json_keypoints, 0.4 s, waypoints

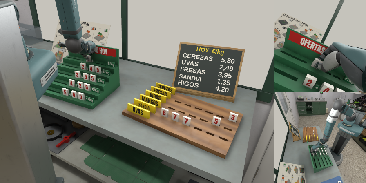R 643 -76 157, 49 15 -86, 81 -45 38, 0, tips 16 37 124, 16 56 126, 7 44 66. Base. Camera -441 -326 567, 87 -1 -49, 0 -100 2
{"arm": {"points": [584.5, -93.9, 260.7, 634.9, -71.9, 153.6, 651.1, -80.9, 161.2], "thumb": [16.0, 36.6, 123.7], "index": [15.9, 56.5, 125.7], "middle": [6.5, 44.1, 66.4]}, "base": [0.0, 0.0, 0.000]}

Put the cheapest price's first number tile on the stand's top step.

{"arm": {"points": [578.4, -87.5, 251.1, 639.7, -71.2, 148.7, 655.1, -79.2, 158.6], "thumb": [16.0, 40.7, 122.8], "index": [16.8, 50.5, 123.8], "middle": [6.5, 44.1, 66.2]}, "base": [-0.1, 0.0, 0.000]}
